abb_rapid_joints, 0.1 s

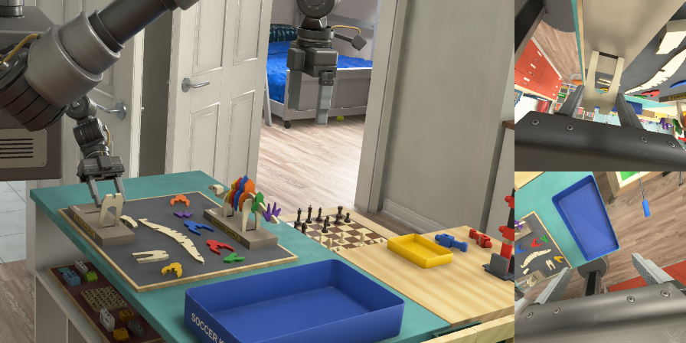R joints 137 20 -132 83 -75 45 143, 566 -263 1263, 0 0 -100, 0 -100 0, 110. L joints 64 79 -115 113 -16 18 35, 331 339 872, 13 -73 -67, 98 19 -1, 57. Torso joints 813. Camera -67 -1503 1577, 38 87 -30, 92 -37 9
T_ROB_R: MoveAbsJ [136.6,20.1,-131.8,83.0,-74.6,45.3,142.8], vmax, fine, tool0;
T_ROB_R: g_MoveTo 110.0;
T_ROB_L: MoveAbsJ [64.2,79.4,-114.8,112.8,-16.5,18.3,35.3], vmax, fine, tool0;
T_ROB_L: g_MoveTo 56.8;
Set_torso [812.5];

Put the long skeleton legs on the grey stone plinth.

T_ROB_L: MoveAbsJ [62.4,79.4,-115.0,110.3,-13.2,23.3,34.4], vmax, fine, tool0;
T_ROB_L: g_MoveTo 46.0;
